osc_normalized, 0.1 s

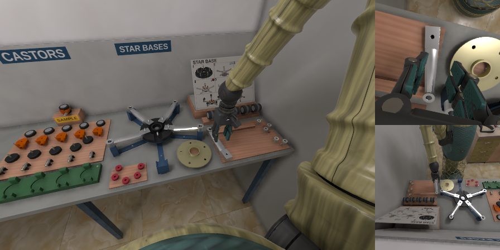R 524 -382 113, 0 0 -100, 23 97 0, 45. Base. Head -24 42. Camera 127 -33 624, 68 -30 -66, -40 -91 0

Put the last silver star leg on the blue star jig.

[-0.032, -0.031, -0.037, 0.004, -0.007, 0.091, 0.20, 0.000, 0.000, 0.000, 0.000, 0.000]
